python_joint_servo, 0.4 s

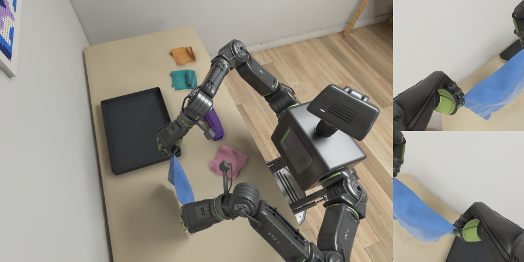R joints 136 29 -116 84 100 -59 48, 577 -106 1073, 12 8 -99, 98 14 13, 0, tips 13 41 125, 21 49 125, 4 47 125, -12 47 122, -28 49 109. L joints 112 33 -78 85 77 -82 46, 579 121 1078, 13 -8 -99, -98 14 -14, 0, tips 15 -37 124, 20 -51 125, 4 -45 125, -13 -47 122, -28 -49 110. Torso joints 258. Base. Camera 618 275 1835, -18 -49 -85, -94 33 0
right.servo_j([2.378, 0.506, -2.017, 1.474, 1.753, -1.030, 0.837])
right.gripper.move(0.000)
right.move_thumb(0.013, 0.041, 0.125)
right.move_index(0.021, 0.049, 0.125)
right.move_middle(0.004, 0.047, 0.125)
right.move_ring(-0.012, 0.047, 0.122)
right.move_little(-0.028, 0.049, 0.109)
left.servo_j([1.960, 0.577, -1.353, 1.478, 1.339, -1.426, 0.799])
left.gripper.move(0.000)
left.move_thumb(0.015, -0.037, 0.124)
left.move_index(0.020, -0.051, 0.125)
left.move_middle(0.004, -0.045, 0.125)
left.move_ring(-0.013, -0.047, 0.122)
left.move_little(-0.028, -0.049, 0.110)
torso.move(0.258)
base.move(0.000, 0.000, 0.000)

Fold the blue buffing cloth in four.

right.servo_j([2.370, 0.499, -2.015, 1.457, 1.755, -1.030, 0.829])
right.move_thumb(0.017, 0.060, 0.117)
right.move_index(0.020, 0.039, 0.121)
right.move_middle(0.005, 0.042, 0.123)
right.move_ring(-0.012, 0.048, 0.122)
right.move_little(-0.027, 0.050, 0.109)
left.servo_j([1.957, 0.569, -1.354, 1.457, 1.337, -1.421, 0.787])
left.move_thumb(0.017, -0.052, 0.118)
left.move_index(0.020, -0.041, 0.122)
left.move_middle(0.005, -0.042, 0.123)
